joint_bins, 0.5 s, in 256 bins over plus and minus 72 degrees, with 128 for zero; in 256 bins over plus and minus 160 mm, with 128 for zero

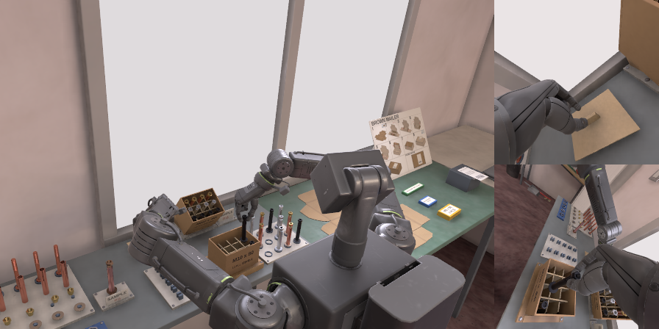R joints 96 48 -84 111 100 -61 -4, 478 -77 200, 0 0 -100, 37 93 0, 2, tips 13 30 104, 14 51 105, 6 38 53, -8 36 47, -19 35 43. L joints 97 16 -122 60 69 -42 69, 724 125 64, 10 0 -100, -99 -10 -10, 9, tips 13 -24 105, 13 -54 106, 6 -36 63, -8 -34 56, -18 -33 50. Torso joints 647. Base. Camera -349 621 952, 68 -57 -46, -61 -79 8

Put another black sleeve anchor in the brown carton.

122 131 125 133 121 134 129 0 128 128 128 128 128 128 128 128 128 128 128 128 128 128 128 128 128 128 128 128 128 128 27 128 128 128 128 128 128 128 128 128 128 128 128 128 128 128 128 128 128 128
